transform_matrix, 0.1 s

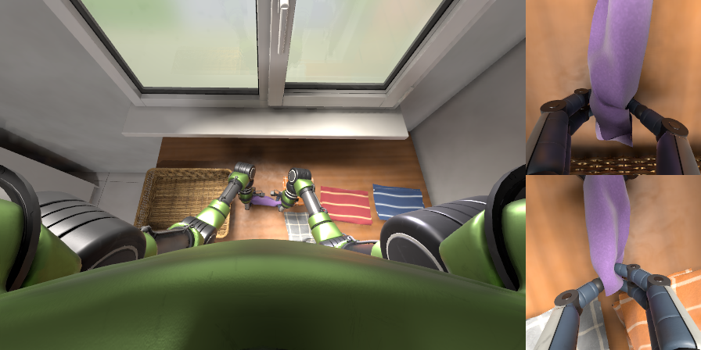R 316 -84 36, 4 26 -97, 99 -16 0, 0, tips 0 -7 144, 12 8 146, -12 7 145. L 338 62 18, 2 -12 -99, -98 17 -4, 28, tips 0 23 144, 12 -22 146, -12 -22 146. Base. Head 0 69. Camera 89 0 1016, 36 0 -93, 0 -100 0
right matrix: 0.158 0.987 0.042 0.316 0.953 -0.164 0.256 -0.084 0.259 0.000 -0.966 0.036; gripper: 0.000; thumb: 0.000 -0.007 0.144; index: 0.012 0.008 0.146; middle: -0.012 0.007 0.145
left matrix: -0.177 -0.984 0.018 0.338 -0.978 0.173 -0.119 0.062 0.114 -0.039 -0.993 0.018; gripper: 0.028; thumb: 0.000 0.023 0.144; index: 0.012 -0.022 0.146; middle: -0.012 -0.022 0.146
base: 0.000 0.000 0.000
head: -0.001 1.200

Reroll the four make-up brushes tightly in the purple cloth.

right matrix: 0.158 0.987 0.042 0.316 0.953 -0.163 0.256 -0.084 0.259 -0.001 -0.966 0.036; thumb: 0.000 -0.002 0.142; index: 0.012 0.003 0.143; middle: -0.012 0.004 0.144
left matrix: -0.177 -0.984 0.018 0.336 -0.978 0.174 -0.119 0.061 0.114 -0.039 -0.993 0.018; gripper: 0.012; thumb: 0.000 0.019 0.143; index: 0.012 -0.017 0.145; middle: -0.012 -0.017 0.145
